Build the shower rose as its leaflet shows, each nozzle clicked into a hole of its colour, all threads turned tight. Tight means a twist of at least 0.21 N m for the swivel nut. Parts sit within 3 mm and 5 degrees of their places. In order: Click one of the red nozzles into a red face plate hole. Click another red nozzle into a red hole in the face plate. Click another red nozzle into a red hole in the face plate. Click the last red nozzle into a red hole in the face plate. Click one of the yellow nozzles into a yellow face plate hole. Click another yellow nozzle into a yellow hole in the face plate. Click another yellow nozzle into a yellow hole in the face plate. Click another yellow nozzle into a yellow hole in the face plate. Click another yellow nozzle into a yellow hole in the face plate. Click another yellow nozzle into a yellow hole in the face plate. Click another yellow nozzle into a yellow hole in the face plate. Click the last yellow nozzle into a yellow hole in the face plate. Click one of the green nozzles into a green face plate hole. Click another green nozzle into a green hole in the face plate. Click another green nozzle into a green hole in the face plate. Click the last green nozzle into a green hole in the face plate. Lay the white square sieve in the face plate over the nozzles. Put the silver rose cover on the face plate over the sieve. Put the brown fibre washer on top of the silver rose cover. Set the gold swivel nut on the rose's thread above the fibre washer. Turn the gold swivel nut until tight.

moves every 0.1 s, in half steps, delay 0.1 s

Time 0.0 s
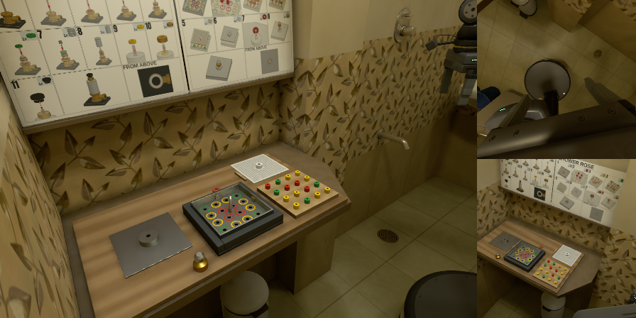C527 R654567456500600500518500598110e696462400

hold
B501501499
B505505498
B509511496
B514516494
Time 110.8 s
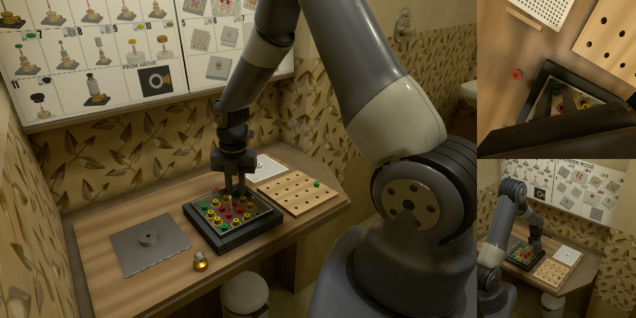C527 R493612410500600500598500480021e523484372

R523452505
R561474510
R588494516
R596498520
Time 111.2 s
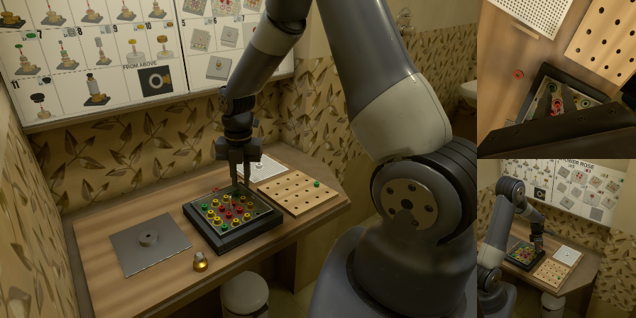C527 R502605412500600500598500480021e532479370

R596498520
R596500520
R596500520
R594498519
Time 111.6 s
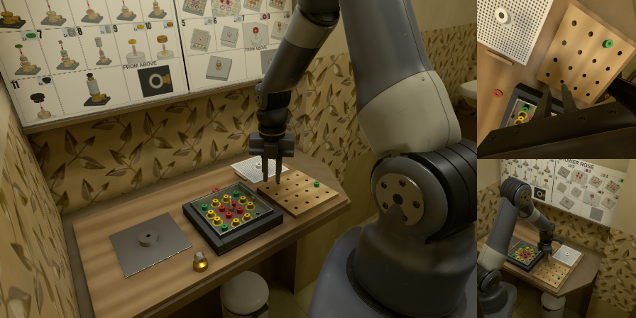C527 R523605417500600500598500480021e542477372

R594500519
R596500520
R583506516
R563518511
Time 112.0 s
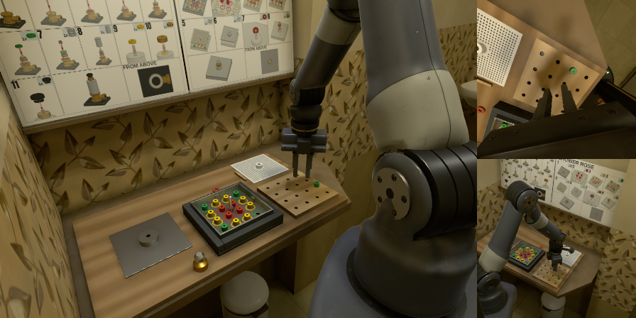C527 R543605421500600500598500480021e552476375

R539520508
R516508504
hold
hold
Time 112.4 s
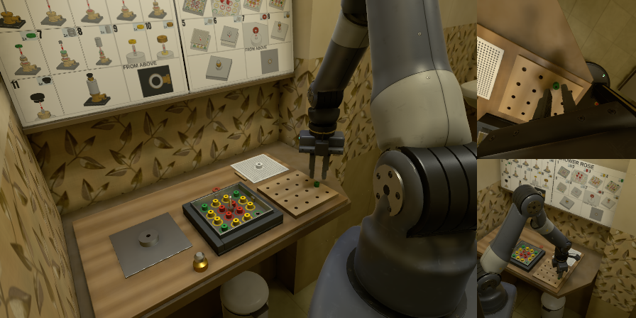C527 R550608422500600500598500480021e555478377

hold
hold
R499500499
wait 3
R499518499
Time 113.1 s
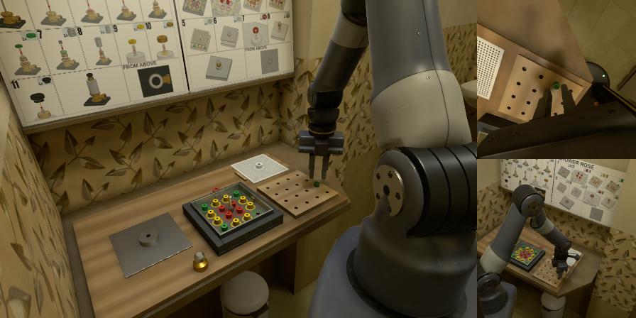C527 R550608422500600500598500480021e555478377

R499534499
R500530500
R500520500
R500510500
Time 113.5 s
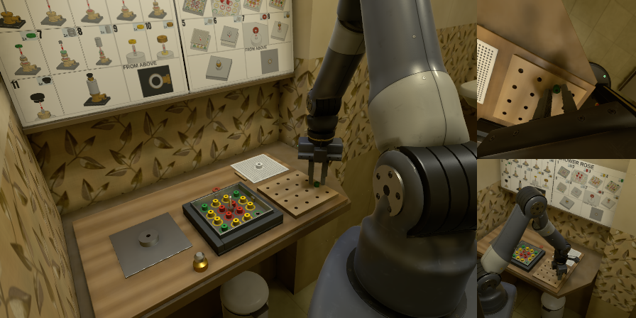C527 R550614422500600500598500480021e554481382

hold
hold
R501498499500500500479
hold
hold
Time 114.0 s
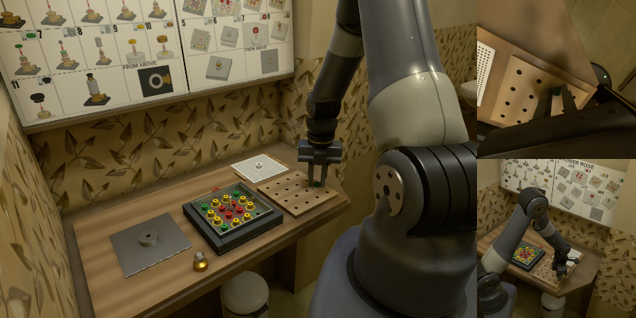C527 R550615422500600500598500480017e554482382

hold
hold
hold
R500458500
R493422496
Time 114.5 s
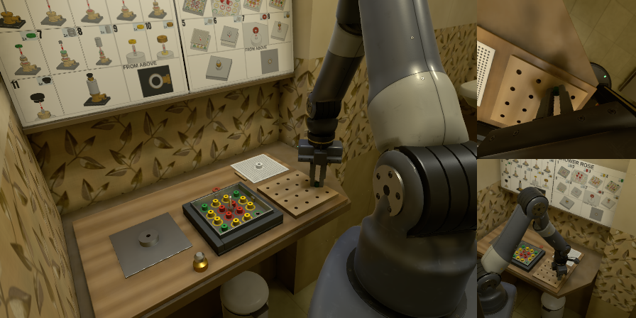C527 R550614422500600500598500480013e554480380

R463436472
R431472448
R417490437
R414498434
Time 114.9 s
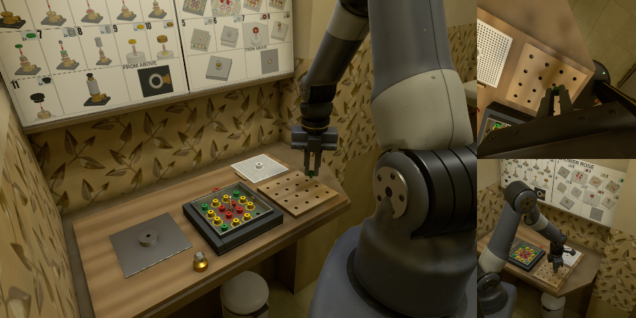C527 R540602415501600500598499480013e549473368

R412500433
R411500432
R411500435
R415502439
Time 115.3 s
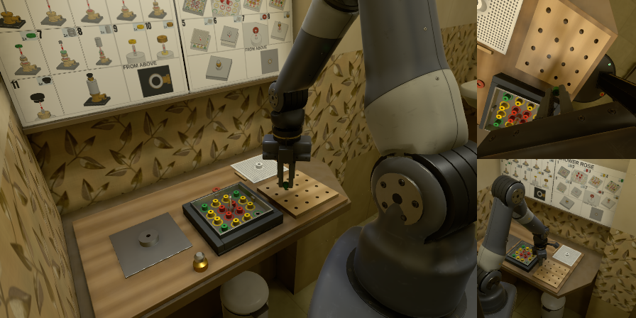C527 R520602400501600500598499480013e539471361

R428508448
R449514461
R474512478
hold
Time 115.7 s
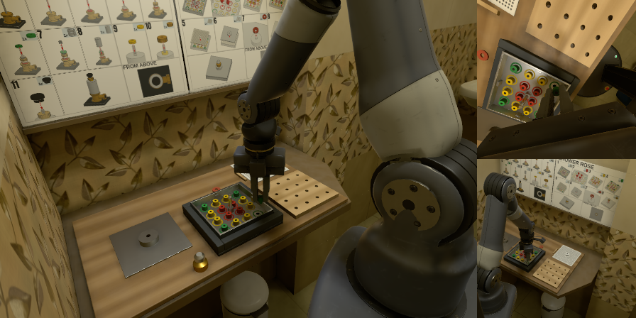C527 R507604390500600500598500480013e533472358

R500500500
hold
R500502500
R501516501
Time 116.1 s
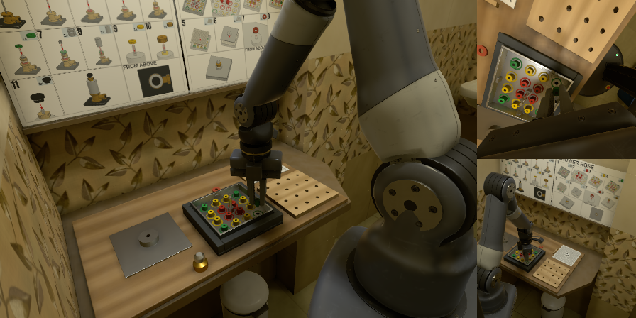C527 R506605390500600500598500480013e533472359

R501530501
R501532501
R501528499
R501526499
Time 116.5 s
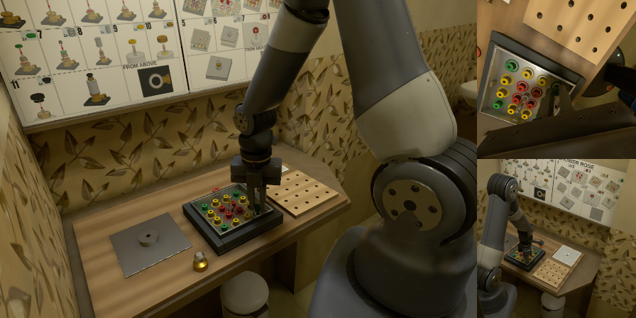C527 R506610390500600500598500480013e529476363

R500528500
R500516500
R500502500
R500500500
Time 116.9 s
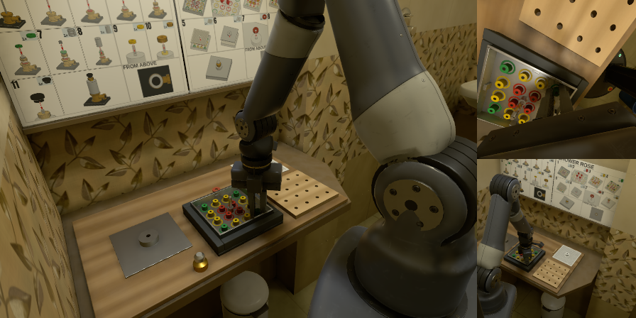C527 R506612390500600500598500480013e528477364

hold
hold
R500500500500500500510
R500500500500500500508
hold
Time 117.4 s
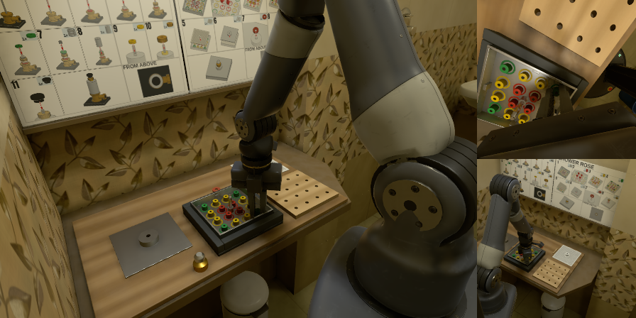C527 R506612390500600500598500480019e528477364

hold
R501484499
R501456499
R502452524500500500515
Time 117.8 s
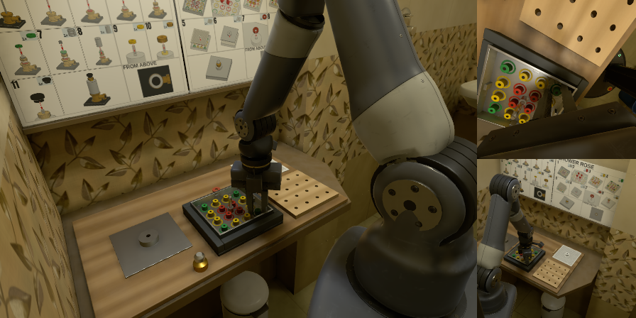C527 R506610390500600500598500480021e531474361

R504476569
R509496600
R509500609
R507500607
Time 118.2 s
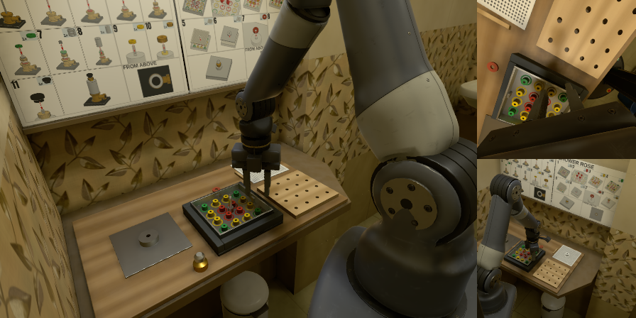C527 R507605406500600500598500480036e533477369

R507500607
R509500609
R509500609
R509500609
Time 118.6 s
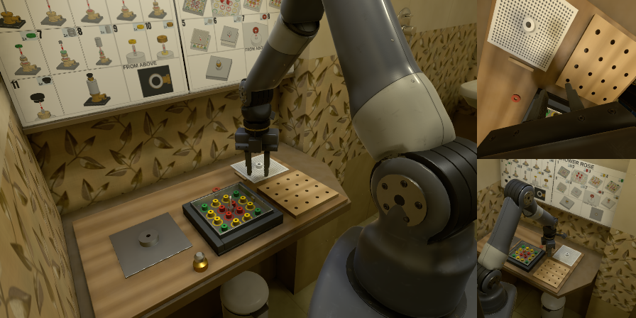C527 R509605430500600499598500480036e534485381

R507500604
R507508593
R506520571
R503520544
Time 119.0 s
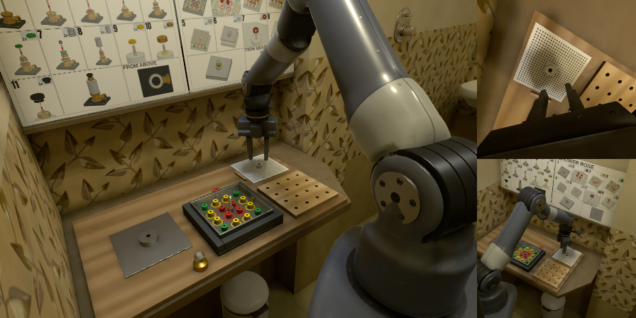C527 R511606452500600499598500480036e535496392

hold
R501500501
hold
hold
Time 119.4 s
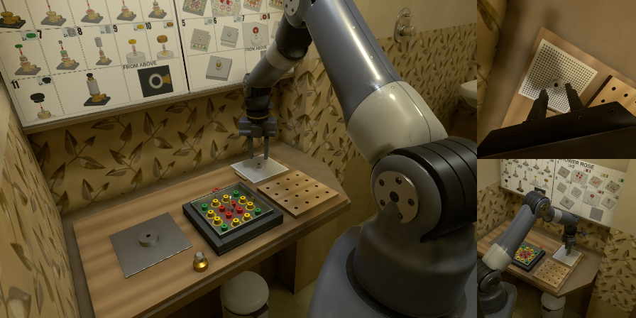C527 R511608456500600500598500480036e535498394

hold
hold
R500498497
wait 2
R501498499
hold
R501502499500500500494
R501516499
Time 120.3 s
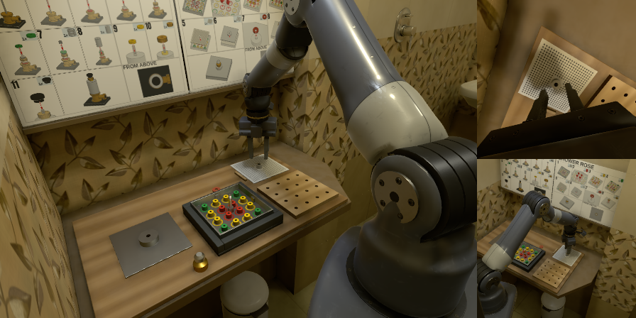C527 R511609456500600500598500480033e534497394

R501530501
R501534501
R500532500
R501520499
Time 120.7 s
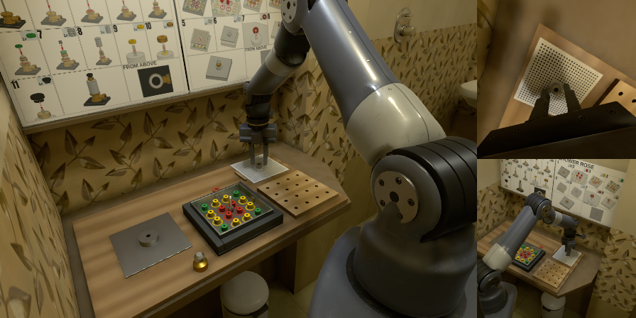C527 R511616456500600500598500480030e534501397

hold
R501498499
R501498499500500500483
hold
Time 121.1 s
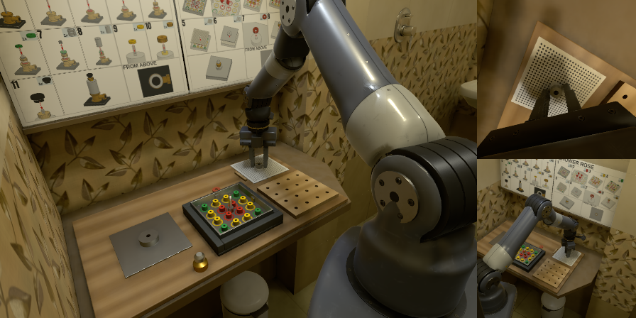C527 R512617456500600500598500480025e533502397

hold
hold
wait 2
R499468499
R498440496
